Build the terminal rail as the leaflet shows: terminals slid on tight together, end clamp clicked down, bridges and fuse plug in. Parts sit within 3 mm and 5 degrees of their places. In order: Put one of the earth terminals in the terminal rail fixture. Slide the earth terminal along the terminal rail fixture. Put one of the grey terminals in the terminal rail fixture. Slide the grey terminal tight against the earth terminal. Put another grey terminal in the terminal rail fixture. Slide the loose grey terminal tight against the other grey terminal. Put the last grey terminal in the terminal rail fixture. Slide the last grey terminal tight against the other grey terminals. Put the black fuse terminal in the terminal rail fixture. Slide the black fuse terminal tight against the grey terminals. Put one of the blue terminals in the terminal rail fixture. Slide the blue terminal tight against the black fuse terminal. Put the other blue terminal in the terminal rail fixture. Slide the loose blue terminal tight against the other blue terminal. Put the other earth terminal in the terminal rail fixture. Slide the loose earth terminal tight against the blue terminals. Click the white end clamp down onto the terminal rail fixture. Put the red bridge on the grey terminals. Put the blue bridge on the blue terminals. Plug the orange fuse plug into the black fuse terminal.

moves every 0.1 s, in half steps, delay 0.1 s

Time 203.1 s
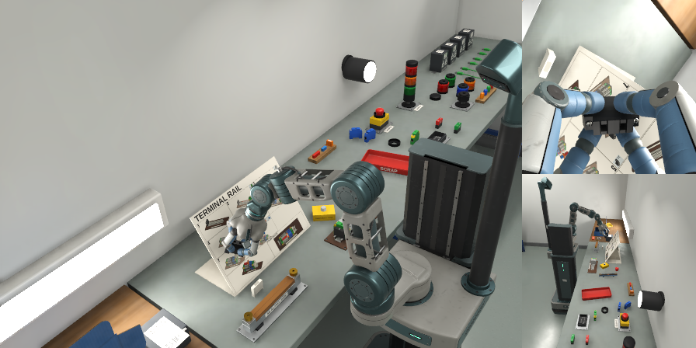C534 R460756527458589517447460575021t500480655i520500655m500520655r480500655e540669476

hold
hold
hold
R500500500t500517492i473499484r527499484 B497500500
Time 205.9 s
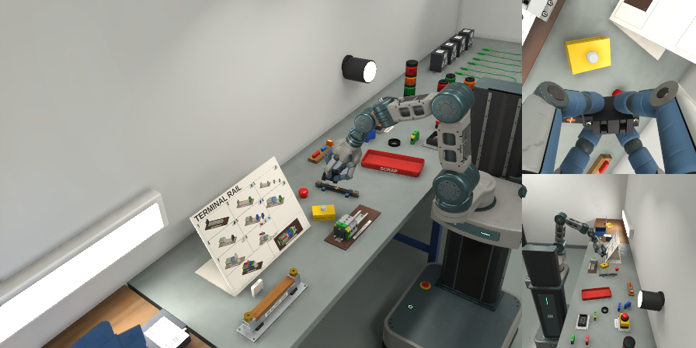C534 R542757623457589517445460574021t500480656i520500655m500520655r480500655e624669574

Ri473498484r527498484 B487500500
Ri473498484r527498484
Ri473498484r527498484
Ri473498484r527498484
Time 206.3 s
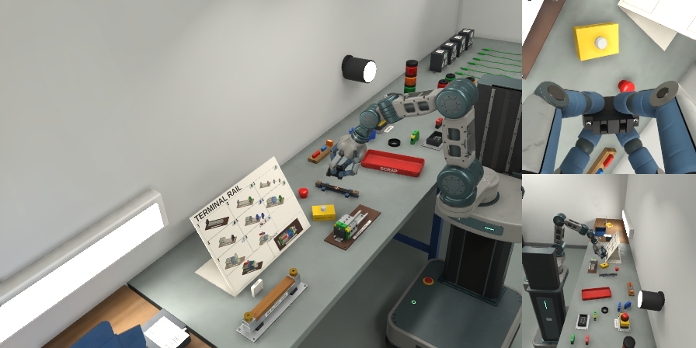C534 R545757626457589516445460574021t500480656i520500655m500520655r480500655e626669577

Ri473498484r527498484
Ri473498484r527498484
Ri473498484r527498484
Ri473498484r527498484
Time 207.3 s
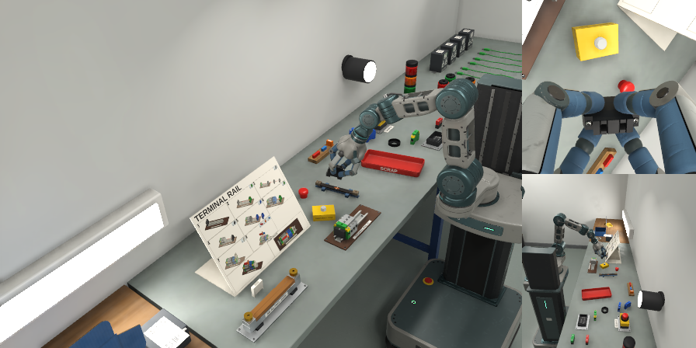C534 R546758626459589517446461575021t500480656i520500655m500520655r480500655e626669577

R557542497492530484500i473498484r527498484
R574552499490538481500i473498484r527498484
R585556502487542480500i473498484r527498484
R587558501485542481500i473498484r527498484
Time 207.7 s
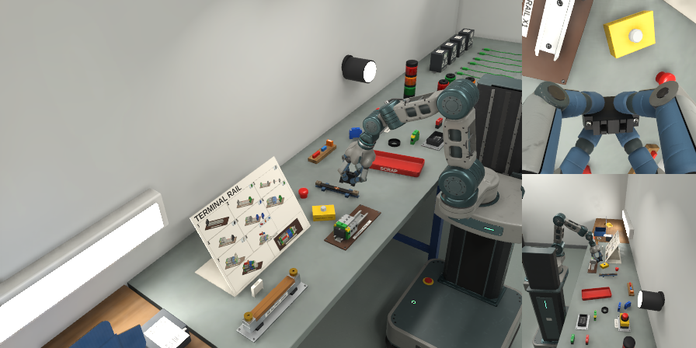C534 R561768626475595518463473589021t500480656i520500655m500520655r480500655e626669576

R580560498483540482500i473498484r527498484
R567562494483538482500i473498484r527498484
R541562487485532485500i473498484r527498484
R514560479490522490500i473498484r527498484
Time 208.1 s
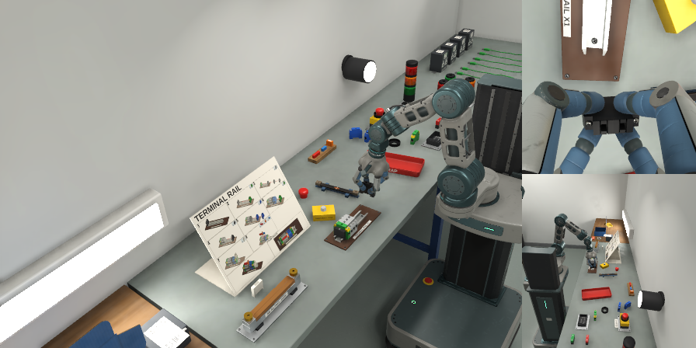C534 R575782625491599511487488598021t500480656i520500655m500520655r480500655e622670581

R496552475495512496500i473497484r527497484
R488542477i473497484r527497484
R489528483i473497484r527497484
Ri473497484r527497484
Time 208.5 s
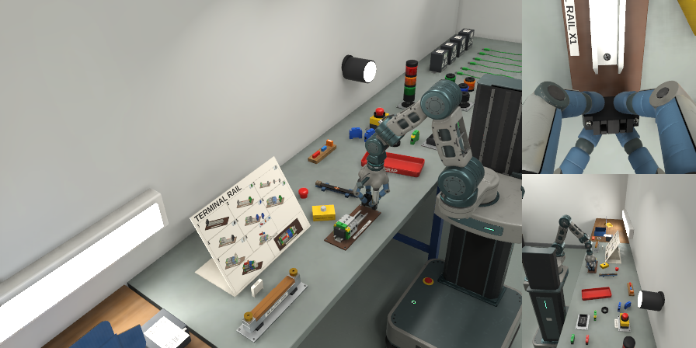C534 R574791620494599510492490599021t500480656i520500655m500520655r480500655e616673584

Ri473497484r527497484
R500498500i473497484r527497484
Ri473497484r527497484
R496500497i473497484r527497484
R494500492i473497484r527497484
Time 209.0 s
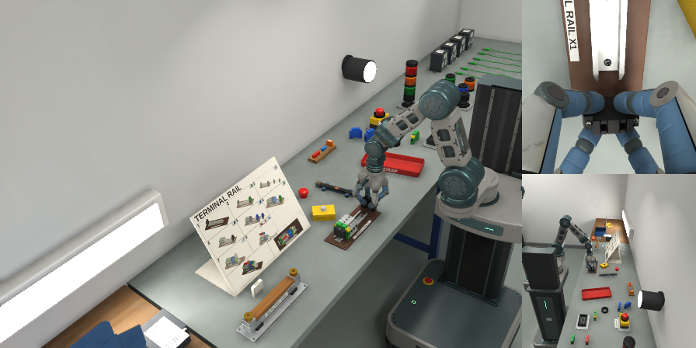C534 R573791620494599509492490599021t500480656i520500655m500520655r480500655e616673584

R490498490499498498500i473497484r527497484
R489498488i473497484r527497484
R487500489i473497484r527497484
R488500486t500517491i473497484r527497484
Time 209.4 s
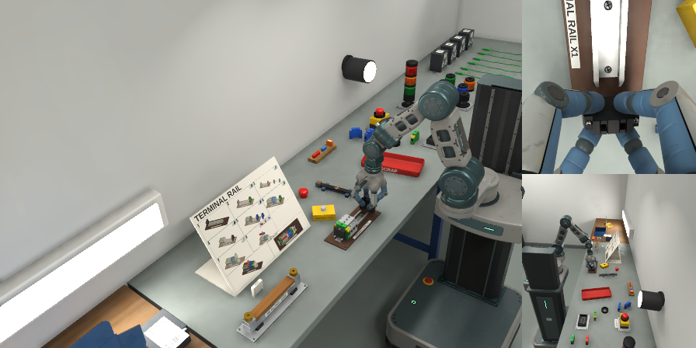C534 R571791617494599509491490599021t500480656i520500655m500520655r480500655e614673583

R487500484i473497484r527497484
R486500482i473497484r527497484
R486500482i473497484r527497484
R485498481i473497484r527497484
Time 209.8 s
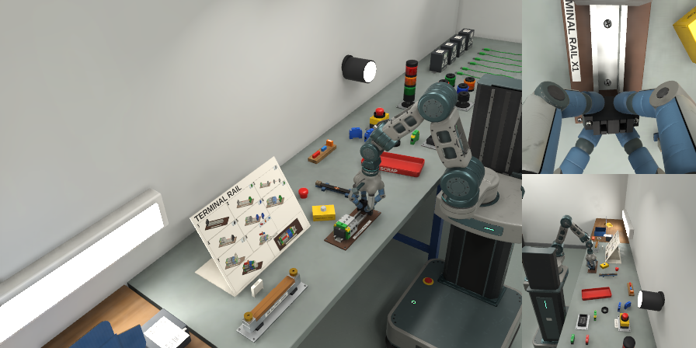C534 R569791614494599509491490599021t500480656i520500655m500520655r480500655e613673582

R486500482i473497484r527497484
Ri473497484r527497484
Ri473497484r527497484
Ri473497484r527497484
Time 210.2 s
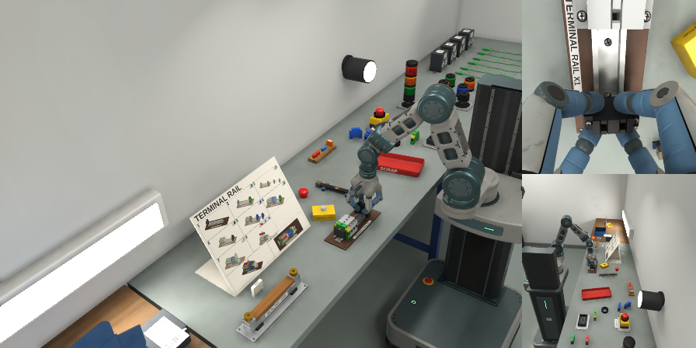C534 R566791611494599509491490599021t500480656i520500655m500520655r480500655e613674581

Ri473497484r527497484
R500500500t500509496i486498493m500486493r514498493
R497500499t500499500i499500500m500501500r499500500
Rt500498500i502500500m500502500r498500500
R498500496t500496500i504500500m500504500r496500500
R498500496t500489500i512500500m500510500r490500500
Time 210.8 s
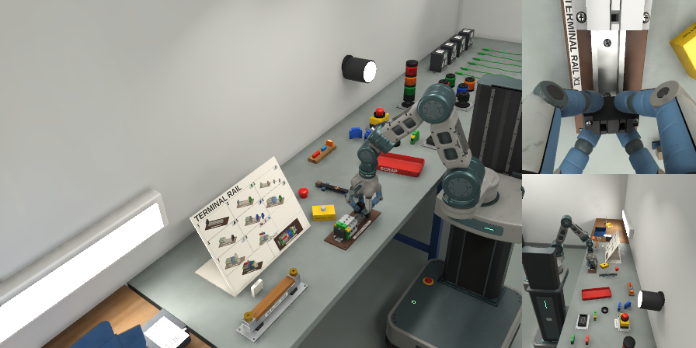C534 R566791611494599509491491599027t500478656i522500656m500523656r477500656e613674581

R496500497t500473501i527500501m500526501r474500501
R497498499494490506500t500476501i524500501
R498496501486468516500t500486501i515500501m500516501r484500501
R498494501481452524500m500505500r495500500
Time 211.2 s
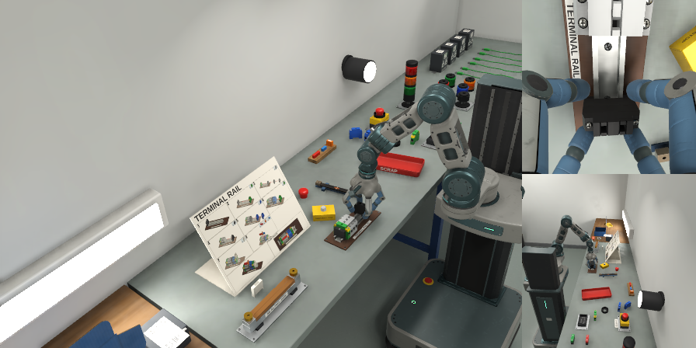C534 R565791611489599504481494598076t500452657i547500657m500547657r453500657e614673582

R496494502480448526500
R496494500480448526500
R496494500477448526500
R496494497477448526500
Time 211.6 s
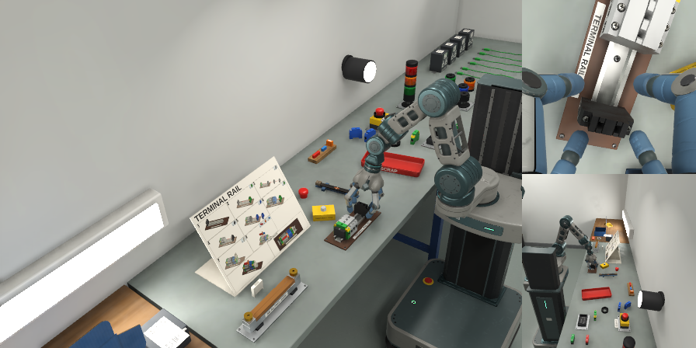C534 R564789610474595485450500587076t500452658i547500657m500547657r453500657e616673592

R495494498477448526500
R492494493482458521500
R485498485490478512500
R475500470496492505500
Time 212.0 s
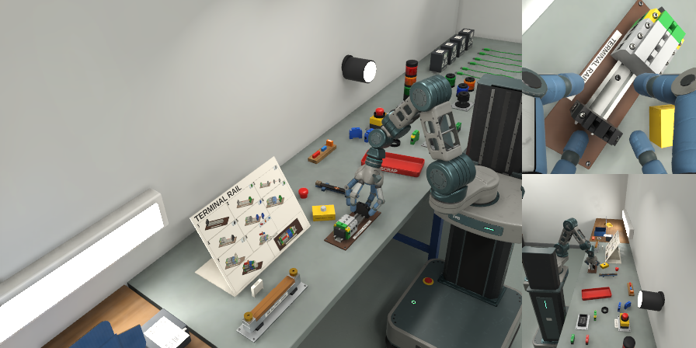C534 R562788609468587463425500566076t500452658i548500657m500547657r453500657e613675603

R464500454
R457500448500500500500
R458500447
R464500458
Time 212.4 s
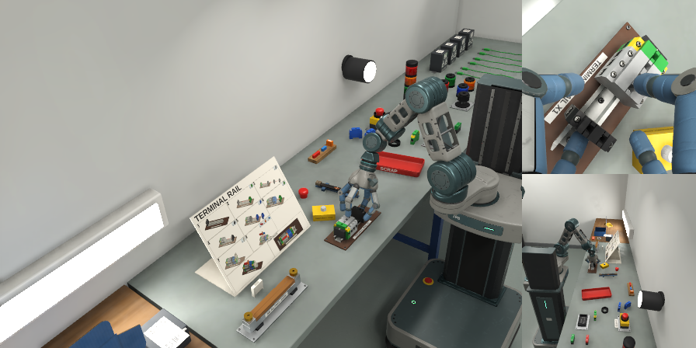C534 R555788599468587461423500564076t500452658i548500657m500547657r453500657e609676599

R472500469
R482500480
hold
hold
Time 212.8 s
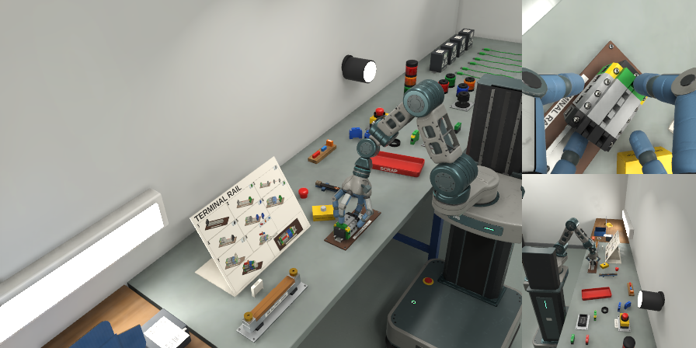C534 R550788593468587462423500564076t500452658i548500657m500547657r452500657e608676596

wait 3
R499500498
hold
Rr502500500
hold
hold
R510476510r503500500
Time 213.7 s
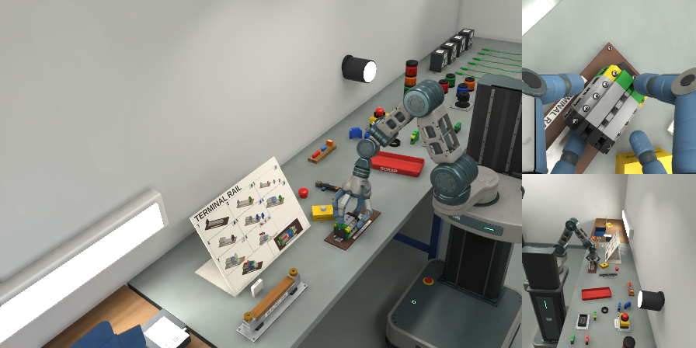C534 R550788593468587462423500564076t500452658i548500657m500547657r451500657e608676596

R519448526500502500500
R527434551500508500500
R531436572502518499500r499500500
R533446591504532500500r499500500
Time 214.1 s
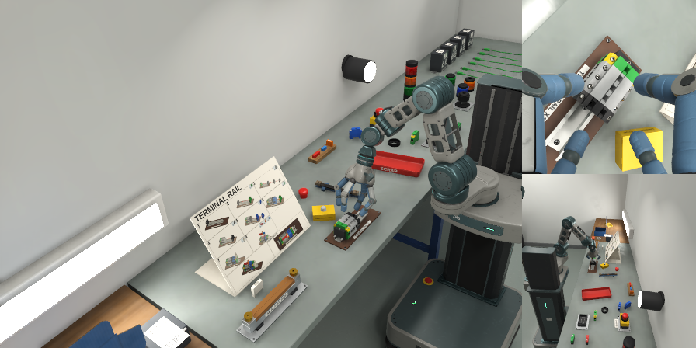C534 R555776603465587465428499569076t500452658i548500657m500547657r454500657e616672593

R531458601506546499500
R528470603506554499500
R523476603507558501500
R523480603509558500500
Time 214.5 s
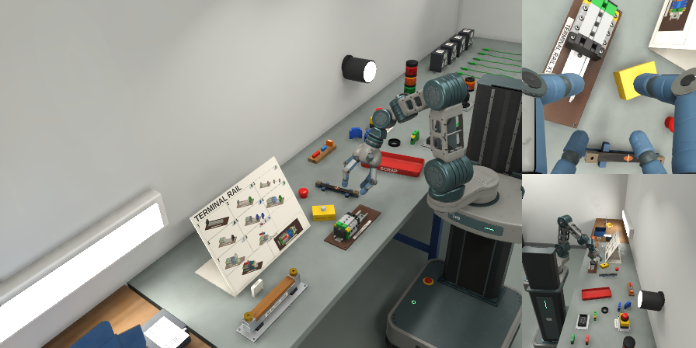C534 R560768625455588484458495591076t500452658i548500657m500547657r453500657e622669590

R525482602509560500500
R523484603509560500500
R521486604509560500500
R520486605508558498500
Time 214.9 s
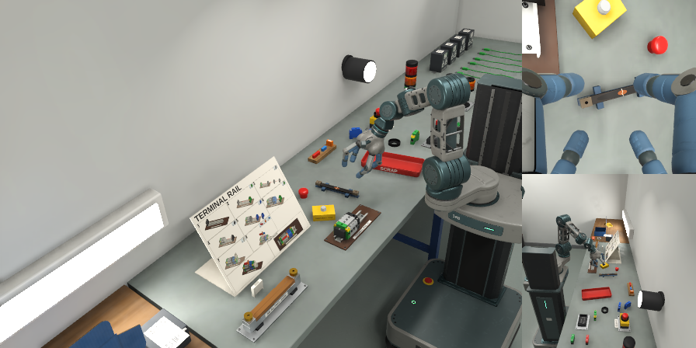C534 R565765648454588509501490600076t500452658i548500657m500547657r453500657e623669590

R519488603507558496500
R519490603505560497500
R520490605505560497500
R518490606504560495500
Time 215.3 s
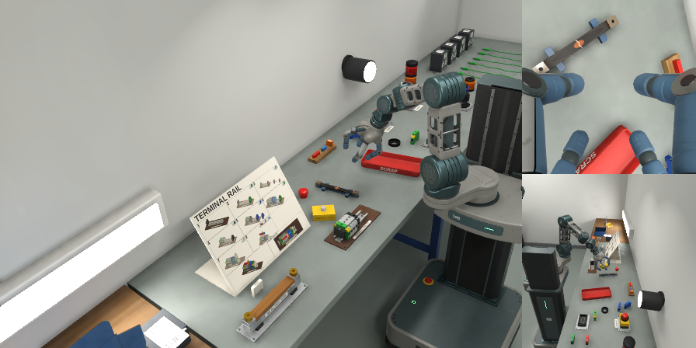C534 R570762671465589530543487589076t500452658i548500657m500547657r453500657e620669595

R516492607504560495500
R516494607503560494500
R518494606501560493500
R516496607499560494500
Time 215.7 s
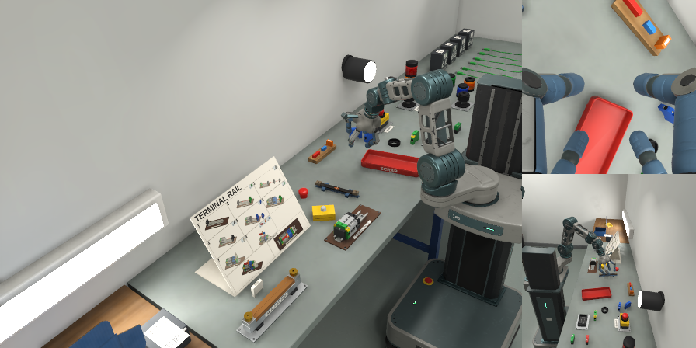C534 R575761694485589542577483562076t500452658i548500657m500547657r453500657e613672608

R516498607496558493500
R519500608495558491500
R519502608493558490500
R518504606489558488500
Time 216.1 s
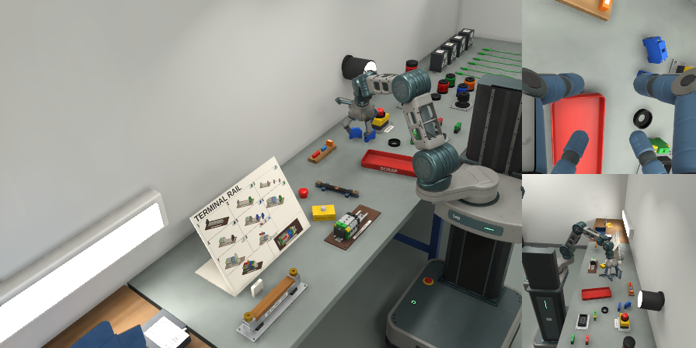C534 R580761717509591539595480525076t500452658i548500657m500547657r453500657e601681629

R519508603487554489500e437584645
R518516590491542491500
R517522575495530496500
R519520569498524496500
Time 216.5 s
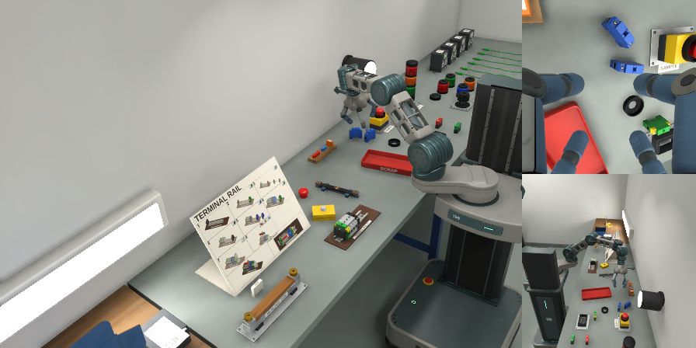C534 R584764736526593526597475495076t500452658i548500657m500547657r453500657e592696657

R522532563499520498500
R524548553499514498500
R515536533
R505514513
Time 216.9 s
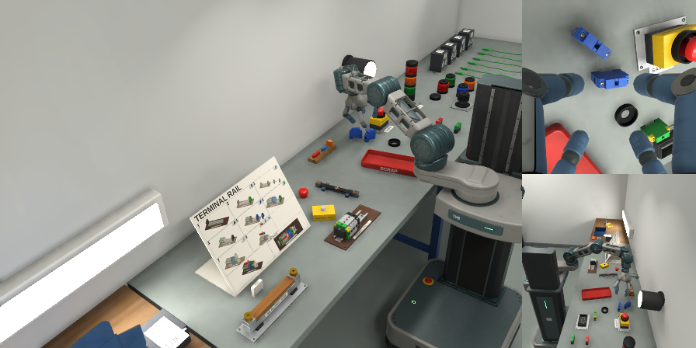C534 R589771747530593522595473484076t500452658i548500657m500547657r453500657e593705672

hold
hold
hold
hold
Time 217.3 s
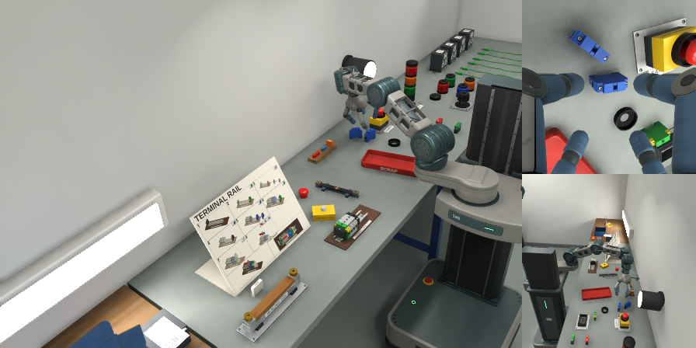C534 R589772747530593523595474485076t500452658i548500657m500547657r453500657e593705671

R512526505t500510500i491500500m500491500r509500500
R524552512t500512500i488500500m500489500r512500500
R526566515t500511500i488500500m500489500r511500500
R523564517t500503499i495500499m500495499r505500499
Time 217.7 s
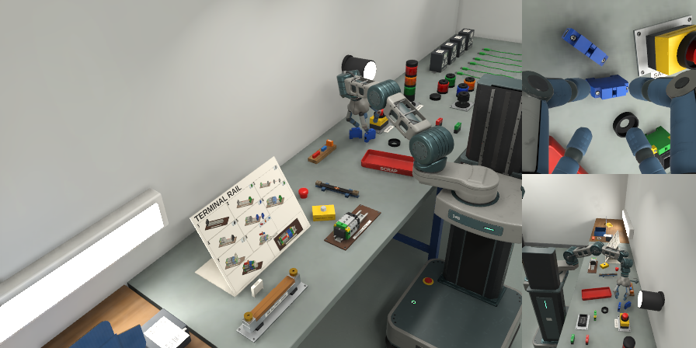C534 R593782750530593522595473485054t500464658i536500657m500537657r463500657e594709671

R519558515t500510496i485500495m500485495r515500495
R516550512503500501500t500504499i496500499m500496499r505500499
R515542510t500510497i485500495m500486496r515500495
R512536510t500496502i505500502m500505502r495500502
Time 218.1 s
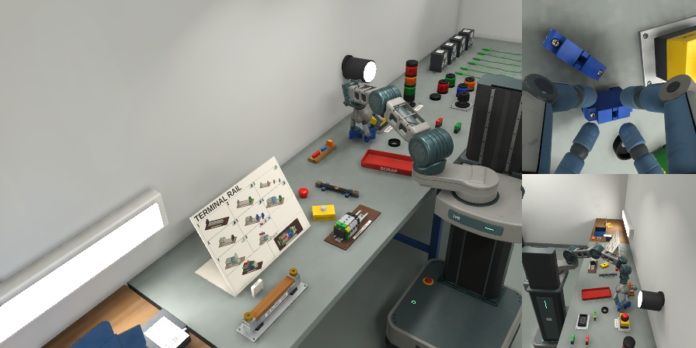C534 R596792752530593523595474484040t500470655i528500655m500529655r472500655e595715673

R507520505i506500503m500506503r493500503
R503508501
hold
hold
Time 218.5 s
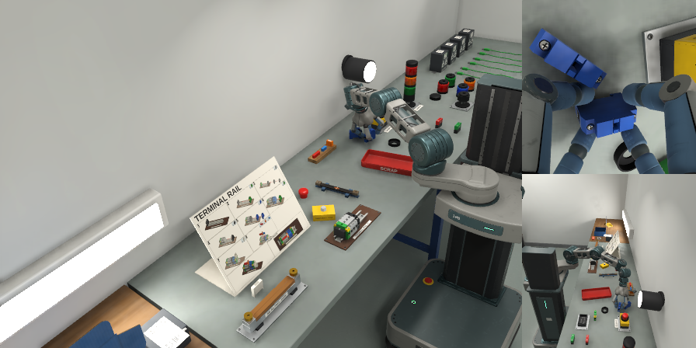C534 R597795753529593523595474484050t500466657i534500658m500534657r466500658e596716673

Rt500505500i494500500m500494500r506500500
Rt500511500i488500500m500488500r512500500
Rt500511501m500488500r512500500
Rt500502499i496500498m500496498r505500498
Rt500509496i485500493m500485493r515500493
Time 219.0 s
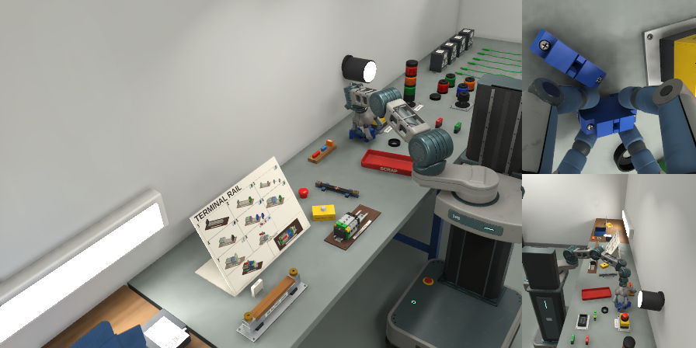C534 R597795753529593523595474484030t500476658i524500658m500524658r476500658e596716673

Rt500505498i493500497m500493497r507500497
Rt500513496i482500493m500483493r517500493
Rt500518491i473500485m500473485r526500485
Rt500520489i470500482m500470482r529500482
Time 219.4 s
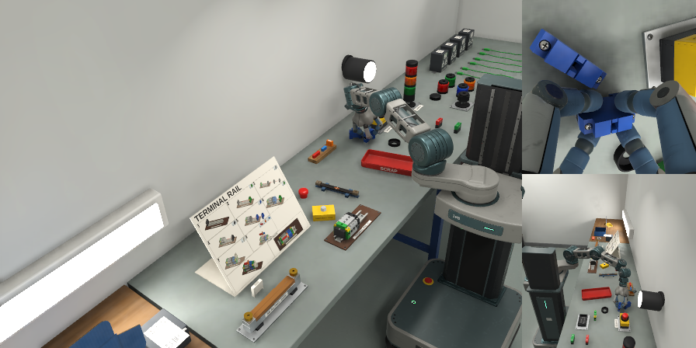C534 R597795753529593523595474484024t500479656i521500656m500521656r480500656e596716673

Rt500519490r529500482
hold
Rt500518491
hold
R500494500
R500472500
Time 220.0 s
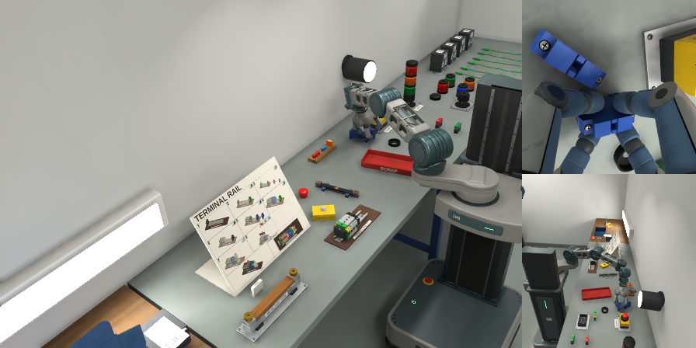C534 R597794753529593523595474484022t500480656i520500656m500520656r480500656e596716673

R502446499500498500500
R505426493500486500500
R513416486502472499500
R526420472505458497500
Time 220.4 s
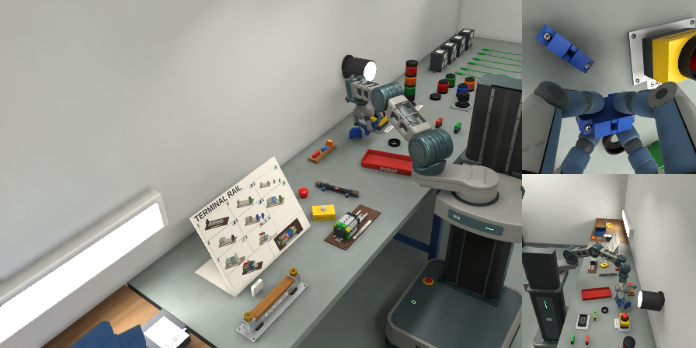C534 R598780752527592527596474494022t500480656i520500656m500520656r480500656e598706668

R540430460505448497500
R552446449505444497500
R559462446506444499500
R564484441504446500500
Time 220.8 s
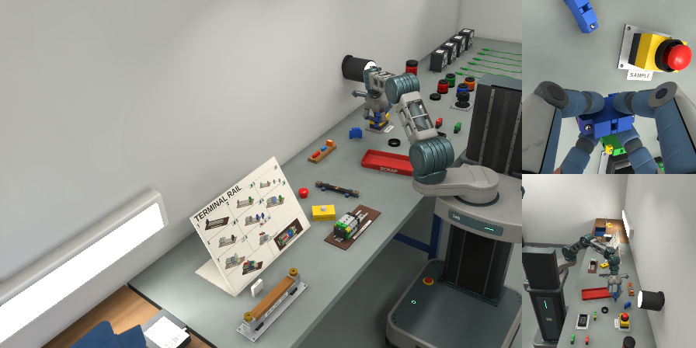C534 R608769742515590540591471531022t500480656i520500656m500520656r480500656e609690648

R564502441504446500500
R559516448504450500500
R547520457504458503500
R527514474501476502500
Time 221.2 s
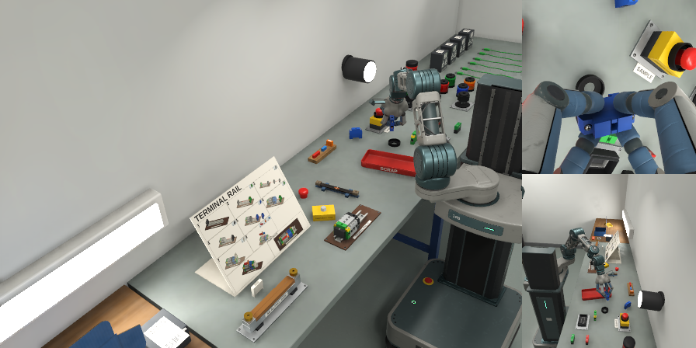C534 R619771731499589546574469560022t500480656i520500656m500520656r480500656e621683636

R510506493500492500500
Ri471501482r529501483
hold
Ri471501482r529501483
